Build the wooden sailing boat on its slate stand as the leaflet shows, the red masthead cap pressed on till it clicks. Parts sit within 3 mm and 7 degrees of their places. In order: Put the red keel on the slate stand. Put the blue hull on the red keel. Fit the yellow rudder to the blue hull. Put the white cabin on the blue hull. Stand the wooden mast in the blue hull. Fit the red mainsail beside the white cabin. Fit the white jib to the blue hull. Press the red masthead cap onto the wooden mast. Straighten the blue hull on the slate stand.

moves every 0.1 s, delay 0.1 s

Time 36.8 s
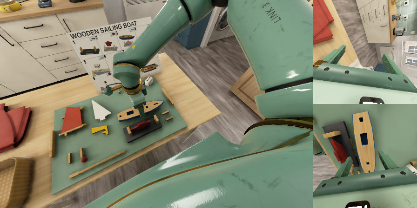C558 R476612309502600497455503589078e532514326 L348523308466565568520434572110e381553245

R501500501502504501500
hold
R500500500
R500500499
hold
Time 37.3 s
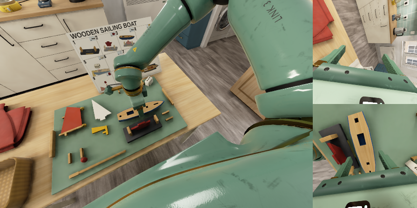C558 R476612310500600500461500592078e532513325 L348523308466565568520434572110e381553245

R500503500
R500509501
R501514501e499515505
R501516500e502522508
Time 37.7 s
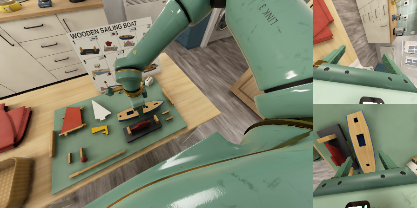C558 R476615310500600500461500592078e531514326 L348523308466565568520434572110e381553245

R501514500501500500500e502521507
R500510500e502516505
R500506499e502509503
hold
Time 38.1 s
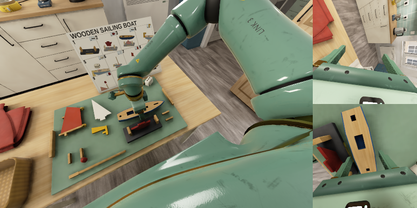C558 R476620310500600501461500592078e532522329 L348522307466565568520434572110e381553245

R500500500
hold
R500499500500500500460
R500499500500500500460
R500500500500500500460
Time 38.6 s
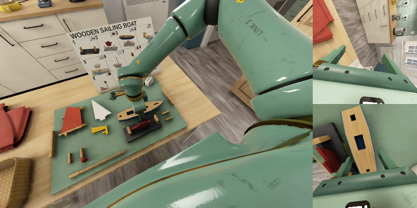C558 R476621310500600501461500592066e532523329 L348523307466565568520434572110e381553245

R501500499500499500490
R501497499500499500490
R500492499500500500490e504500501
R500485499e509498502
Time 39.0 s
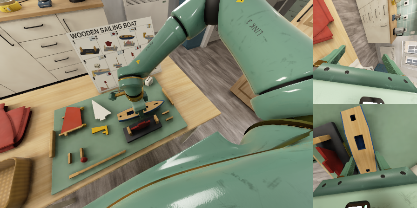C558 R476620310500600501460500592056e532523329 L348523307466565568520434573110e381553245

R501480499e509495501
R500482500
R500491500
hold
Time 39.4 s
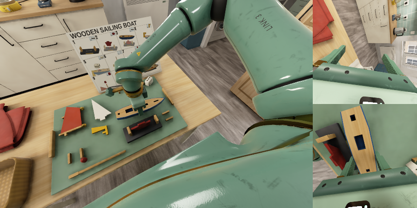C558 R476613310500600501460499592056e535521329 L348522307466565568520434573110e381553245

hold
R500487499500496500500
R500475499500489500500
R501473499500476500500
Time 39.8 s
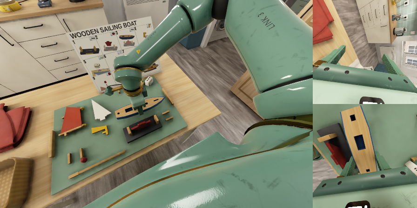C558 R476611310500600501458500591056e536520329 L348522307466565568520434573110e381553245

R500478499500463500500
R500481499500456500500
R500482499500455500500
R500483499500455500500
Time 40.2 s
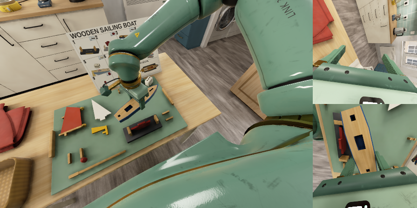C558 R476601310500600501420500561056e539513327 L348522307466565568520434572110e381553245

R500483499500455500500
R500483499500455500500
R500483498500455500500e503488495
R500483498500455500500e503488495
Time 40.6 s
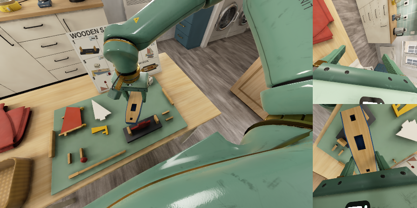C558 R476594309500600500400500498056e540509326 L348522307466565568520434572110e381553245

R500483497500455500500e504490496
R500483497500455500500e504491496
R500484496500455500500
R500491495500455500500
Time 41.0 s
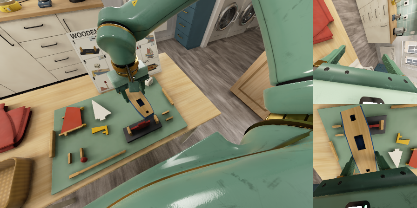C558 R476587308500600500423500436056e542505324 L348522307466565568520434572110e381553245

R500499493500455500500
R500508494500455501500
R500513496500456501500
R501516497500456500500
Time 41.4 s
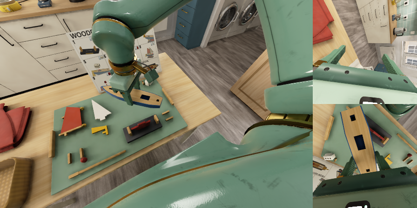C558 R476586306500600500480500402056e541505324 L348522307466565568520434572110e381553245

R500518498500457500500
R500523498500468501500e492510503
R501525499500482501500
R501519499
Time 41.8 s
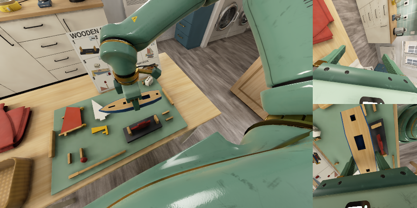C558 R476595305500600499538500407056e539509325 L348522307466565568520434573110e381553245

R500510499500498500500
R500504499
hold
R501499500
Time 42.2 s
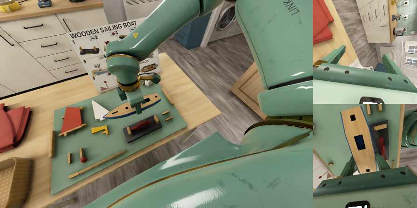C558 R476601305499600499545500410056e537512326 L348522307466565568520434573110e381553245

hold
R501498499
R504499493
R507500485
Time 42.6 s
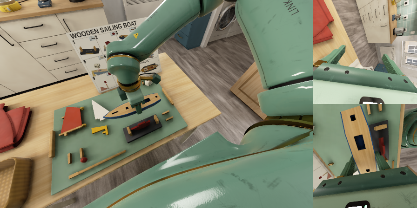C558 R476601305499600499544500410056e537512326 L348522307466565568520434573110e381553245

R511500478
R513501474500499499500
R512502476
R510503480
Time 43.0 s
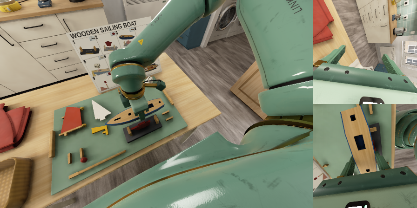C558 R480602297500600500544500410056e537511326 L348522307466565568520434572110e381553245

R507502486500500500500
R504501492
R502501497
R501503499
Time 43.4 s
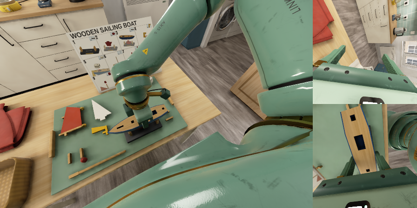C558 R483603291500600500545500411056e536511326 L348522307466565568520434573110e381553245

R500503500
R500503500
R501506500
R501508500
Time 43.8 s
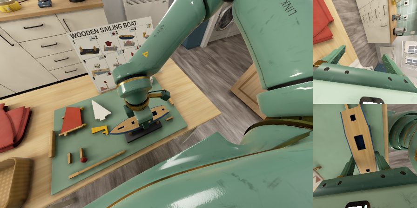C558 R483605291500600500545500411056e535512326 L348522307466565568520434573110e381553245

R501506499
hold
hold
hold
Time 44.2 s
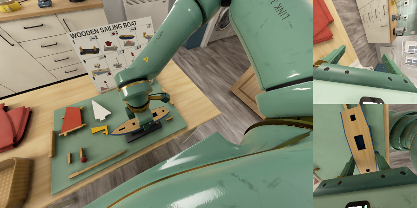C558 R483607291500600500545500411056e534514326 L348522307466565568520434573110e381553245

R500500500500500500513
hold
hold
hold
